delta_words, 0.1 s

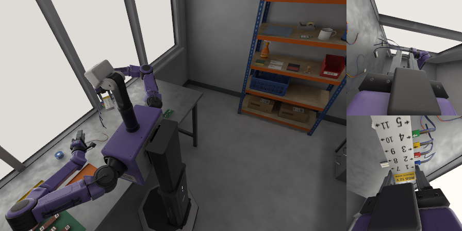R -577 812 1072, 1 100 1, -90 1 -44, 55. L -648 810 735, -26 0 97, 0 -100 0, 22. Base. Camera 1074, -7 69 72, 100 10 0

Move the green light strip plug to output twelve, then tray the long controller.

R left 49 up 4 near 64 ccw 22 close 10 L right 0 tipaway 0 B500500500
